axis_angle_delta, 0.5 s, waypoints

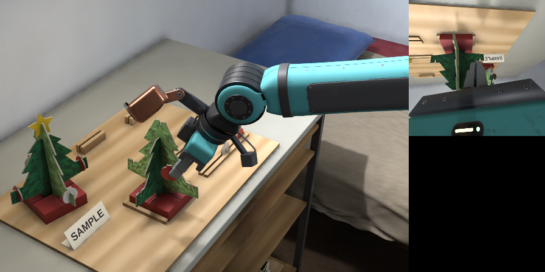R 566 120 152, 51 11 -85, -21 98 0, 2. Camera 134 877 842, 36 -73 -57, -89 -45 1

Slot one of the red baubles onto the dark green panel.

position: 5.7 2.4 -2.1; rotation: -0.01 -0.01 -1.00 16.5; gripper: 0.0
